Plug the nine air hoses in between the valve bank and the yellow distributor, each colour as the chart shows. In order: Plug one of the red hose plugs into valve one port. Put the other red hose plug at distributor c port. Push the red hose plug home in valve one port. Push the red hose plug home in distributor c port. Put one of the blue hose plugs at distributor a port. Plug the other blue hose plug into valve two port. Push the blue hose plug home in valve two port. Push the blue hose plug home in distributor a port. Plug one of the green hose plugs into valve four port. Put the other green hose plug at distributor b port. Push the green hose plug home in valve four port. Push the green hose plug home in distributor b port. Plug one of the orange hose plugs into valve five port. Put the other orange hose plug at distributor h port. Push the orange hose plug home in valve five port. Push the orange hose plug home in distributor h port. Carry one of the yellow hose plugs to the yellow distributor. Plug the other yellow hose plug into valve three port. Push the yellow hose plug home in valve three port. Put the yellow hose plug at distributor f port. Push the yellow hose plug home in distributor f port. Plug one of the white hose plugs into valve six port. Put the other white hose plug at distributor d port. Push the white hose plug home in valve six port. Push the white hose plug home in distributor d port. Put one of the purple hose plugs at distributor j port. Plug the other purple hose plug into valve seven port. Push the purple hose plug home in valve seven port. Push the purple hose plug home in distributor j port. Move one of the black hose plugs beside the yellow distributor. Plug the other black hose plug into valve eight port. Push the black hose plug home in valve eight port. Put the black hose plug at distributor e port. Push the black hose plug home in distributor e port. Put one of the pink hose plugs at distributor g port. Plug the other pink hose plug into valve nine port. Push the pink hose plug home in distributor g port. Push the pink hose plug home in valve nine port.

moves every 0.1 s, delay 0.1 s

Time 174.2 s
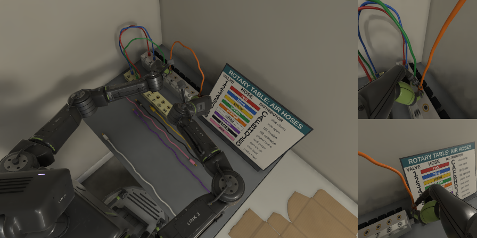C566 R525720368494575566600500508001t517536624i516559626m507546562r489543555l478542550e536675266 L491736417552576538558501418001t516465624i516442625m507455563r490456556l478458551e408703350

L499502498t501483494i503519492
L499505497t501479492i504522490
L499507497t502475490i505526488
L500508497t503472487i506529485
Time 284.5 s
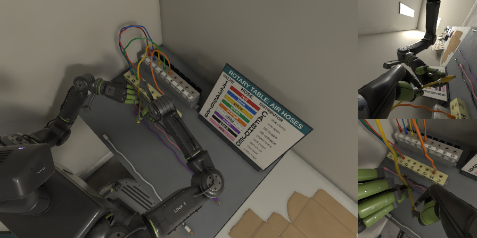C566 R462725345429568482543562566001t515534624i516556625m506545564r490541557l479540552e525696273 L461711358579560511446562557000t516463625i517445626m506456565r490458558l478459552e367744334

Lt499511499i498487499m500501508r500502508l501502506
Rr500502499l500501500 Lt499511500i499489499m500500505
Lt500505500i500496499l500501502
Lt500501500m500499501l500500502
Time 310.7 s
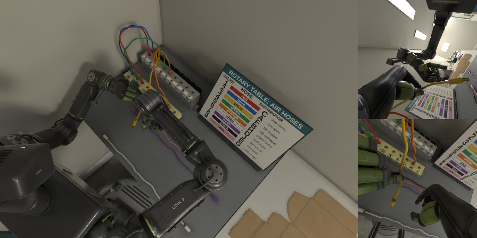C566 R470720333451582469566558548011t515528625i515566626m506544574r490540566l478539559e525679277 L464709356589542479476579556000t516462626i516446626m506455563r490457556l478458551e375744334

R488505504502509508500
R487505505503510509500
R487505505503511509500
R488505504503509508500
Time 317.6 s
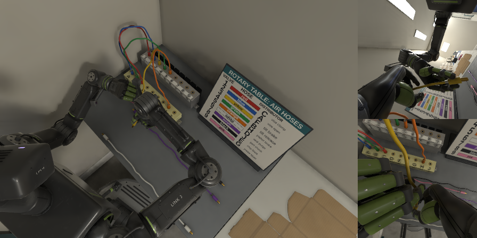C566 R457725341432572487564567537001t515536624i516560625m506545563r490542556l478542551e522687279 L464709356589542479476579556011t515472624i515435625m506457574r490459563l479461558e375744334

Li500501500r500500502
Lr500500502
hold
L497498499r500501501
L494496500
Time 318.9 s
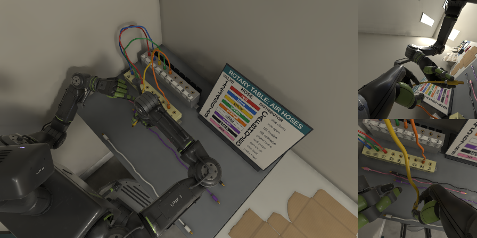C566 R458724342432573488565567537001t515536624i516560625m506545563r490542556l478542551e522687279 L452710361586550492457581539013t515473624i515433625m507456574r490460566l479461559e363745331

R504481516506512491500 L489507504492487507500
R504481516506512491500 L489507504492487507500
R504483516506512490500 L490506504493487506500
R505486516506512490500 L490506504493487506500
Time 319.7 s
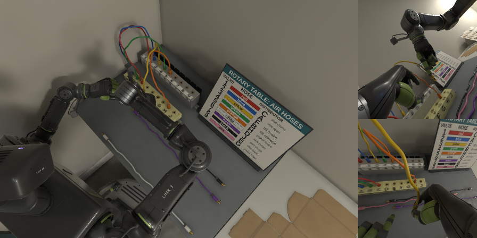C566 R463718360460588524591538515001t515536624i516560625m506545563r490542556l478542551e512675290 L442718368574566511434575492013t515473624i515433625m507456574r490460566l479461559e346747320

R505523516506513490500 L491509509493485501500
R505523517506512491500 L491509509494485500500
R507526518506512491500 L491510509494485501500
R511527520506511491500 L491509509493484501500
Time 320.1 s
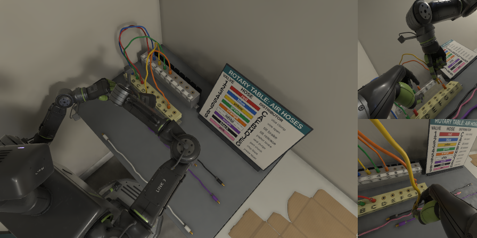C566 R466729368479590537597523500001t515536624i516560625m506545563r490542556l478542551e504679296 L438723373570569521438572469013t515473624i515433625m507456574r490460566l479461559e347749312

R518527522504508494500t503516495r499501500 L491509509493484501500
R523526523502505497500e489522504 L492509509494486501500
R522521518502503498500 L494507507495488501500
R516515512 L496505505496491500500
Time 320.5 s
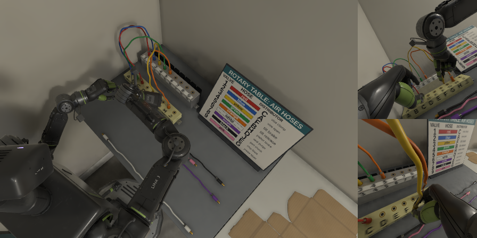C566 R475741379488590543598516492001t515536624i516560625m506545563r490543556l478542551e499687298 L434728378563572528446567449013t515473624i515433625m507456574r490460566l479461559e352753304

R508507506t501517494
R502501501 L499499499
hold
hold
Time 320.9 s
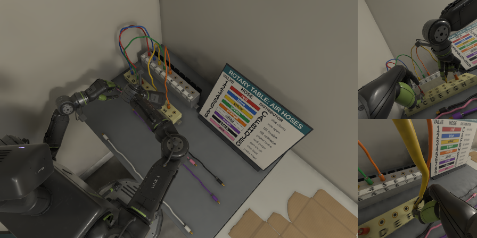C566 R477743381489589543598516492001t514536624i516560625m506545563r490543556l478542551e498688298 L433729378563572529448567446013t515473624i515433625m507456574r490460566l479461559e353753303

hold
hold
hold
L501499498
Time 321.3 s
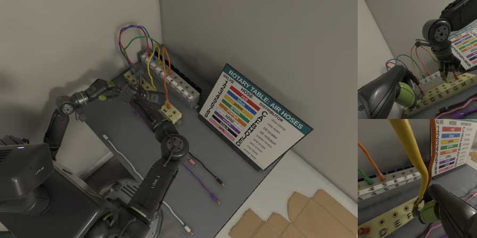C566 R477743381489589543598516492001t514536624i516560625m506545563r490543556l478542551e499688298 L433729378563572529448567446013t515473624i515433625m507456574r490460566l479461559e353753303

hold
hold
hold
hold
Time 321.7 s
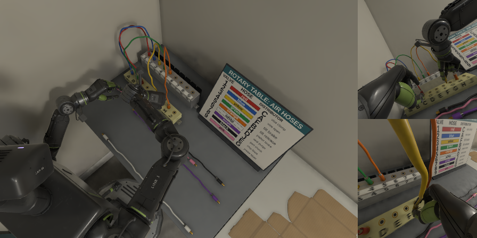C566 R477743381489589543598516492001t514536624i516560625m506545563r490543556l478542551e499688298 L433729378563572529448567446013t515473624i515433625m507456574r490460566l479461559e354753303

R501501503500500499500
R501503508e490507504
R500504510500500499500e487509505
R500504510500500498500e486508505
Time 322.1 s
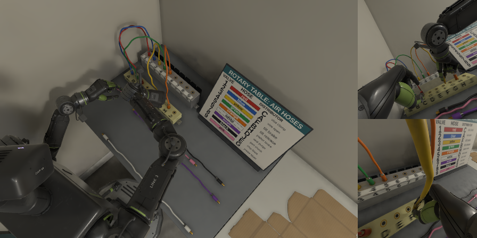C566 R477745384490590543599515492001t514536624i516560625m506545563r490543556l478542551e495691300 L433729378563572529448567446013t515473624i515433625m507456574r490460566l479461559e354753303

R500503508
R500503506
hold
hold
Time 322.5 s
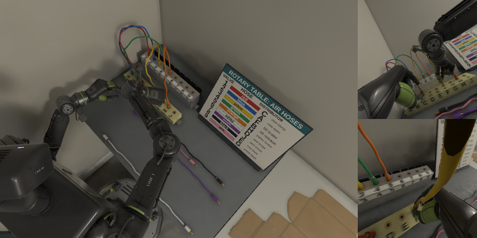C566 R477746387491590543599513492001t514536624i516560625m506545563r490543556l478542551e491692301 L433729378563572529448567446013t515473624i515433625m507456574r490460566l479461559e354753303

hold
hold
hold
hold
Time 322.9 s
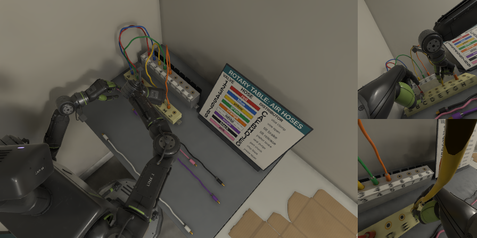C566 R477746387491590543599513492001t514536624i516560625m506545563r490543556l478542551e491692301 L433729378563572529448567446013t515473624i515433625m507456574r490460566l479461559e354753303

hold
hold
hold
hold
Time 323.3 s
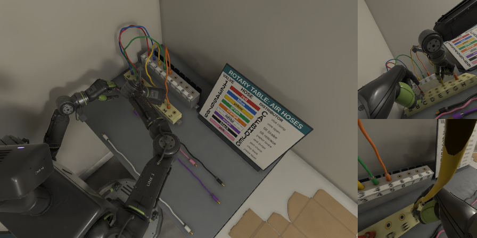C566 R477746387491590543599513492001t514536624i516560625m506545563r490543556l478542551e491692301 L433729378563572529448567446013t515473624i515433625m507456574r490460566l479461559e354753303

hold
R500500499500500497500
R499501500499500495500
R500502500
R502502500 L500498499
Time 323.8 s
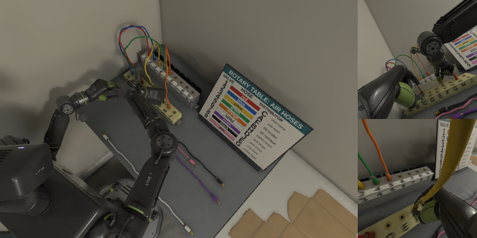C566 R477747388495591542599509492001t514536624i516560625m506545563r490543556l478542551e489692302 L433729378563572529448567446013t515473624i515433625m507456574r490460566l479461559e354753303

R502503500
R501503500
hold
hold
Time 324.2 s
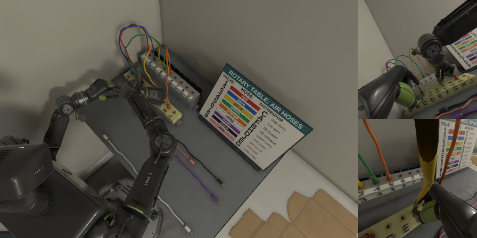C566 R477748388495590542599509492001t514536624i516560625m506545563r490543556l478542551e488693302 L433728378563572529448567446013t515473624i515433625m507456574r490460566l479461559e354753303

hold
hold
hold
hold
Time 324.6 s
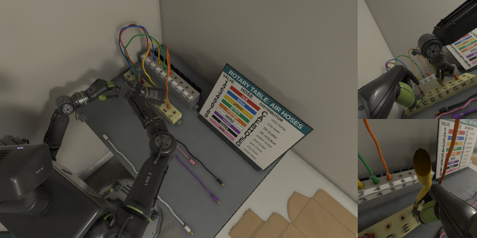C566 R477748388495590542599509492001t514536624i516560625m506545563r490543556l478542551e488693302 L433728378563572529448567446013t515473624i515433625m507456574r490460566l479461559e354753303

hold
R499501499501500498500
R498501499501500495500t504526489i504475489m500500501r500500501l501500501
R498502498500501495500t506536481i507466481e492507500
R498504498500501496500i507465481
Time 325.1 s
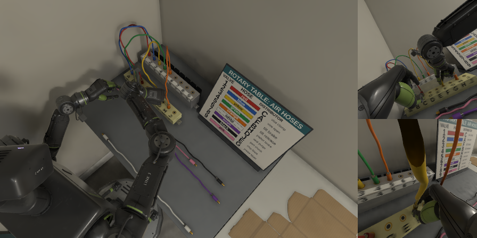C566 R477748388499590543600504492001t514536624i516559625m506545563r490543556l478542551e486694302 L433728378563572529448567446013t515473624i515433625m507456574r490460566l479461559e354753303

R498505498t506536481r500500499
R499505499m500500499
R500505499t506536481l500500499
hold
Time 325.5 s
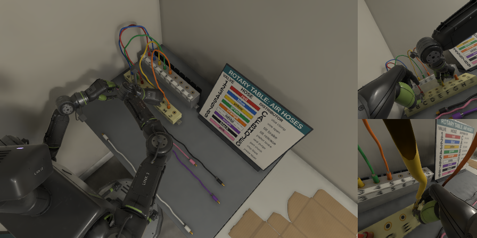C566 R476749388502590543600502492000t514537624i516559625m506545563r490543556l478542551e485695302 L433728378563572529448567446013t515473624i515433625m507456574r490460566l479461559e354753303

hold
hold
hold
hold
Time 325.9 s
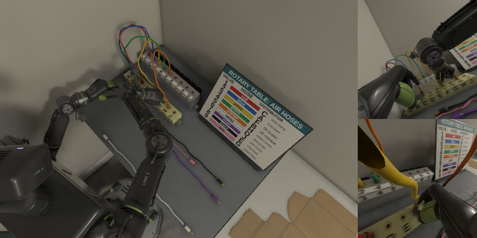C566 R476749388502590543600502492000t514537624i516559625m506545562r490543556l478542551e485695302 L433728378563572529448567446013t515473624i515433625m507456574r490460566l479461559e354753303

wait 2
Ri508464480
Rt505532485i506468484m500500501r500500501l500499501
R501502499t503516493i503483493m500498504r500499502
R501500499t501498499i500500499m500499509r500498506l501498505
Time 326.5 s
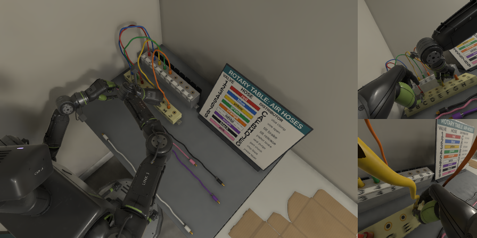C566 R476749388502590543600502492000t514537624i516559625m506545563r490543556l478541551e485695302 L433728378563572529448567446013t515473624i515433625m507456574r490460566l479461559e354753303

R501496498t501492500i499505500m500499510r500498509l501498507
R501490495t501492501i499505501
R501484492t501494501i499505501m500500502l500499504
R501488493t500498500i499501500m500500501l500500502
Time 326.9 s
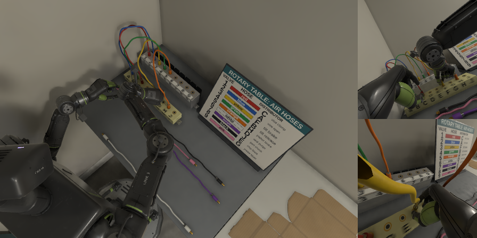C566 R477747387502590543600502492009t515529624i515564625m506543573r490540565l478539558e488694302 L433729379563572529448567446013t515473624i515433625m507456574r490460566l479461559e354753303

R501495496t500501500r500500501
Rt500501500i500499500
hold
hold
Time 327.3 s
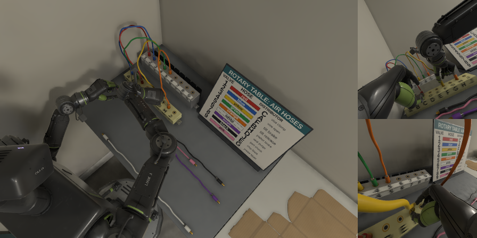C566 R477745386502590543600502492010t515529624i515565625m506543574r490540566l478539559e489693302 L433728378563572529448567446013t515473624i515433625m507456574r490460566l479461559e354753303

R500499498
hold
hold
R500500500501499500500t500502500i500497500
R500500502t500505500i501494500
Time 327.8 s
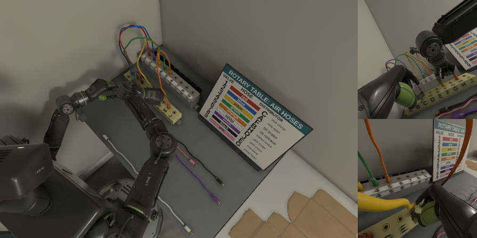C566 R477745386502590543600502492010t515529624i515565626m506543574r490540566l478539559e489693302 L433728378563572529448567446013t515473624i515433625m507456574r490460566l479461559e354753303

R500499501
R500497500t500504500i501494500
Rt500499500i500494500
Rt500499500i500494500
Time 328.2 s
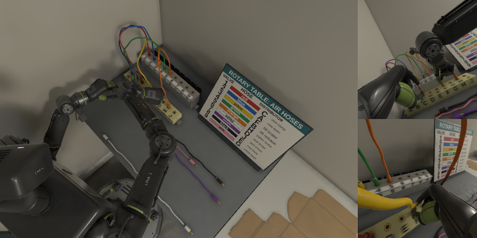C566 R477745387501590544600502493002t515533624i516558626m506543574r490540566l478539559e488693302 L433728378563572529448567446013t515473624i515433625m507456574r490460566l479461559e354753303

R500500498t500501500
R500501498t501510498i502492497m500500499r500500499l501500499
R500503498i502492497m500500498r500500498l501500498
R500505498t501510498i501492497r500500497
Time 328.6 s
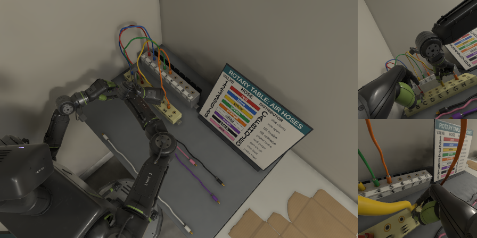C566 R477745387502590544600502492000t515533625i517554626m506543573r490540566l479539559e488694302 L433728378563572529448567446013t515473624i515433625m507456574r490460566l479461559e354753303

R500507498m500500498l500501498
R500509498r500500498
R500510498
R499512497
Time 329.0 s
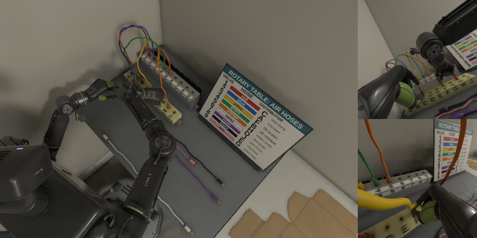C566 R477746387502589545600502492000t516534625i516554626m506543571r490540563l479540557e488694302 L433728378563572529448567446013t515473624i515433625m507456574r490460566l479461559e354753303

R499513497
R499515498
L501500500
hold
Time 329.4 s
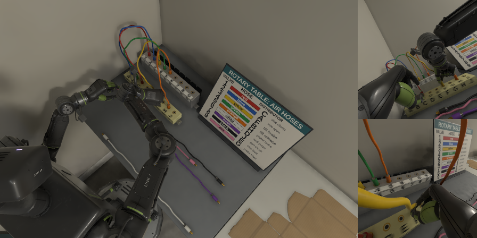C566 R477747387502589545600502493000t518534625i516556626m506543571r490540563l479540557e488695301 L433728378563572529448567447013t515473624i515433625m507456574r490460566l479461559e354753303

hold
hold
hold
R502510499
R504507499
